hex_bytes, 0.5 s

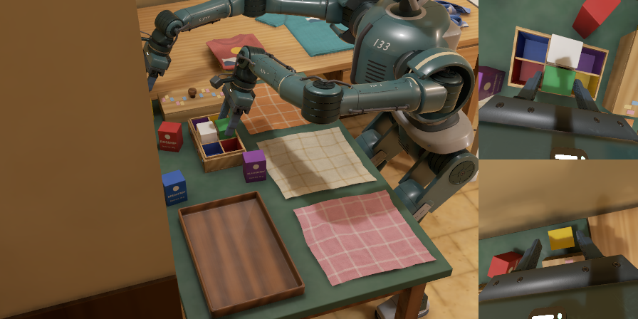R -313 951 1510, -45 88 -14, -31 -1 95, 69. L -67 987 1361, -37 92 -11, -28 0 96, 62. Base. Camera 1062, -2 63 77, 100 3 0

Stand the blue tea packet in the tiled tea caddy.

8008008008008008006049DC71461381D81F7BE6FD800800800
